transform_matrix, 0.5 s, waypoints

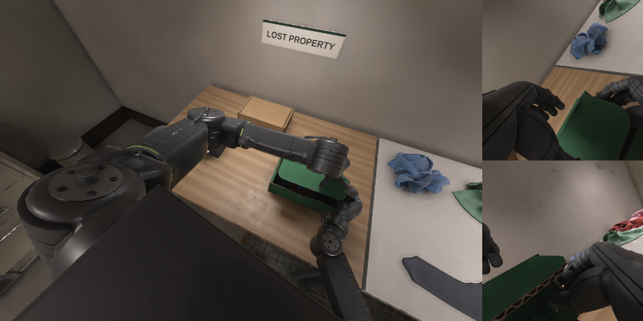R 517 -92 132, 85 46 -26, 52 -81 26, 0, tips 13 34 105, 17 47 106, 4 44 104, -10 39 102, -23 44 92. L 488 -32 199, 4 -3 -100, -95 30 -5, 72, tips 13 3 105, 18 -81 105, 3 -81 105, -11 -82 102, -23 -82 88. Base. Head 35 55. Camera 112 40 680, 47 32 -82, 57 -82 0
right matrix: 0.089 0.521 0.849 0.517 0.358 -0.812 0.461 -0.092 0.930 0.263 -0.258 0.132; gripper: 0.000; thumb: 0.013 0.034 0.105; index: 0.017 0.047 0.106; middle: 0.004 0.044 0.104; ring: -0.010 0.039 0.102; little: -0.023 0.044 0.092
left matrix: -0.306 -0.951 0.038 0.488 -0.952 0.305 -0.032 -0.032 0.019 -0.046 -0.999 0.199; gripper: 0.072; thumb: 0.013 0.003 0.105; index: 0.018 -0.081 0.105; middle: 0.003 -0.081 0.105; ring: -0.011 -0.082 0.102; little: -0.023 -0.082 0.088
base: 0.000 0.000 0.000
head: 0.604 0.966

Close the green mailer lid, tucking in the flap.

right matrix: 0.088 0.530 0.843 0.517 0.359 -0.807 0.470 -0.090 0.929 0.262 -0.261 0.131; thumb: 0.012 0.045 0.101; index: 0.016 0.032 0.100; middle: 0.004 0.042 0.103; ring: -0.010 0.037 0.101
left matrix: -0.310 -0.950 0.036 0.484 -0.951 0.309 -0.015 -0.032 0.003 -0.039 -0.999 0.185; gripper: 0.071; middle: 0.003 -0.082 0.105
head: 0.590 0.966
